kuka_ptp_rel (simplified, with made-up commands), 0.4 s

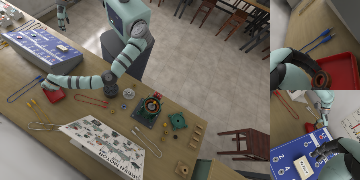R joints 68 90 -48 142 102 -66 48, 378 -179 1013, 0 0 -100, 71 71 0, 60, tips 13 3 105, 20 75 106, 5 76 105. L joints 69 34 -52 60 93 -61 -3, 652 106 837, 0 0 -100, -66 75 0, 29, tips 13 -18 104, 20 -60 105, 6 -60 105. Torso joints 223. Base. Camera 521 656 1659, -36 -28 -89, -81 57 15

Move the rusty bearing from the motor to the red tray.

L: PTP_REL {A1 -0.61, A2 -0.65, A3 0.06, A4 -1.06, A5 -0.36, A6 0.88, A7 -1.23}
L: GRIP(14.4)
